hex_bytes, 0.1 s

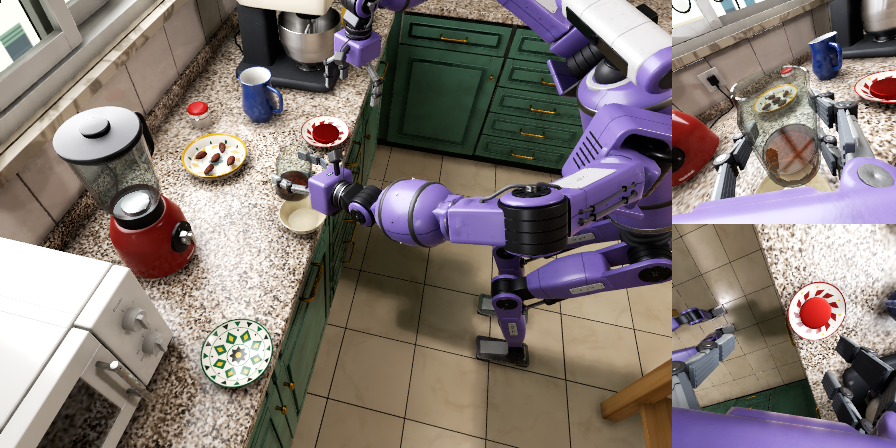R 54 700 1000, -1 100 0, -70 -1 72, 126. L -104 762 763, -72 25 65, 69 15 71, 78. Camera 873, 0 78 62, 100 0 0

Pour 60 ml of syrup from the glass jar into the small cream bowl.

7CB7AB78880E80C8030007C770E78B82480086376E
